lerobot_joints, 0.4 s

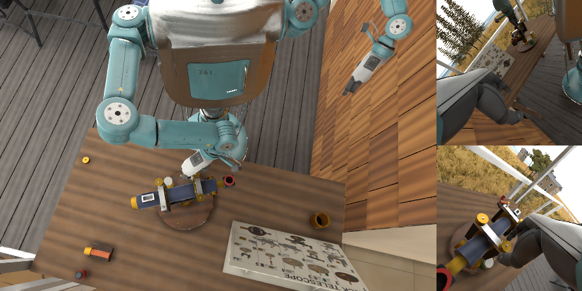R joints 98 11 -109 103 80 -107 163, 417 -103 233, 0 0 -100, 31 -95 0, 21, tips 15 22 124, 15 72 125, 7 44 67. L joints 66 140 -85 129 138 -50 -73, 171 460 305, 0 0 -100, -77 64 0, 33, tips 15 -14 124, 15 -80 125, 6 -44 74. Torso joints 402. Base. Camera 645 -72 1122, -34 6 -94, 10 99 2
{"right_j1.pos": 98.2, "right_j2.pos": 11.2, "right_j3.pos": -109.0, "right_j4.pos": 102.5, "right_j5.pos": 79.6, "right_j6.pos": -106.7, "right_j7.pos": 162.5, "right_grip.pos": 22, "right_thumb_x.pos": 14.7, "right_thumb_y.pos": 21.8, "right_thumb_z.pos": 123.7, "right_index_x.pos": 15.0, "right_index_y.pos": 72.3, "right_index_z.pos": 125.0, "right_middle_x.pos": 6.7, "right_middle_y.pos": 43.9, "right_middle_z.pos": 67.4, "left_j1.pos": 66.3, "left_j2.pos": 140.4, "left_j3.pos": -84.6, "left_j4.pos": 128.8, "left_j5.pos": 137.8, "left_j6.pos": -49.5, "left_j7.pos": -73.2, "left_grip.pos": 35, "left_thumb_x.pos": 15.2, "left_thumb_y.pos": -13.7, "left_thumb_z.pos": 124.0, "left_index_x.pos": 15.5, "left_index_y.pos": -80.1, "left_index_z.pos": 125.4, "left_middle_x.pos": 6.4, "left_middle_y.pos": -43.8, "left_middle_z.pos": 74.3, "t1.pos": 401.8, "forward.pos": 0.0, "left.pos": 0.0, "turn_left.pos": 0.0}

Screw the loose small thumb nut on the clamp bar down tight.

{"right_j1.pos": 99.8, "right_j2.pos": 13.5, "right_j3.pos": -110.7, "right_j4.pos": 109.1, "right_j5.pos": 73.2, "right_j6.pos": -103.1, "right_j7.pos": 153.9, "right_grip.pos": 23, "right_thumb_x.pos": 14.7, "right_thumb_y.pos": 20.8, "right_thumb_z.pos": 124.7, "right_index_x.pos": 15.0, "right_index_y.pos": 73.2, "right_index_z.pos": 125.0, "right_middle_x.pos": 5.7, "right_middle_y.pos": 43.9, "right_middle_z.pos": 73.4, "left_j1.pos": 66.3, "left_j2.pos": 140.5, "left_j3.pos": -84.6, "left_j4.pos": 128.8, "left_j5.pos": 137.8, "left_j6.pos": -49.5, "left_j7.pos": -73.2, "left_grip.pos": 35, "left_thumb_x.pos": 15.4, "left_thumb_y.pos": -13.7, "left_thumb_z.pos": 124.0, "left_index_x.pos": 15.6, "left_index_y.pos": -79.9, "left_index_z.pos": 125.4, "left_middle_x.pos": 6.5, "left_middle_y.pos": -43.8, "left_middle_z.pos": 74.4, "t1.pos": 401.8, "forward.pos": 0.0, "left.pos": 0.1, "turn_left.pos": 0.0}
